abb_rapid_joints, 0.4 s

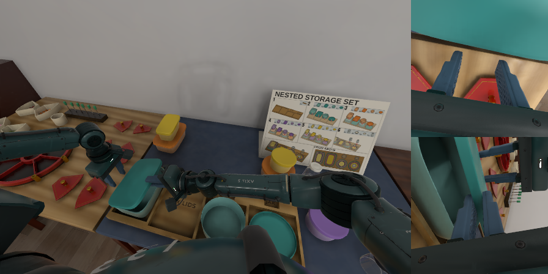R joints 64 -2 -107 78 -30 1 6, 357 273 109, 1 94 -35, 1 35 94, 10. L joints 64 81 -91 107 78 -66 -62, 358 420 71, 0 0 -100, -100 1 0, 44. Torso joints 420. Base. Head 15 43. Camera 109 21 594, 71 19 -68, 25 -97 0
T_ROB_R: MoveAbsJ [63.6,-1.8,-107.4,77.5,-29.7,1.3,5.6], vmax, fine, tool0;
T_ROB_R: g_MoveTo 10.0;
T_ROB_L: MoveAbsJ [64.4,81.4,-91.4,107.3,77.6,-65.5,-61.9], vmax, fine, tool0;
T_ROB_L: g_MoveTo 43.9;
Set_torso [420.4];
Set_base [0.0,0.0,0.0];
Set_head [14.8,43.1];

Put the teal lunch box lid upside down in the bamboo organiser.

T_ROB_R: MoveAbsJ [64.9,-1.1,-106.7,79.6,-29.2,0.7,5.9], vmax, fine, tool0;
T_ROB_R: g_MoveTo 0.0;
T_ROB_L: MoveAbsJ [66.2,83.5,-89.3,108.8,79.6,-69.1,-63.3], vmax, fine, tool0;
Set_base [-0.2,-0.2,0.0];
